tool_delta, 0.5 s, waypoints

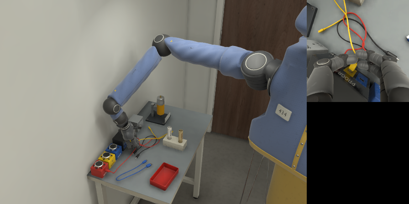R -125 1210 1433, 26 92 30, 3 31 -95, 0, tips 0 -12 159, 15 3 160, -15 9 159. Base. Camera 1243, -1 54 84, 100 2 0

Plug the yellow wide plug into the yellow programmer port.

R498499502500500500500t500503498i500498499m500498500 B500500500
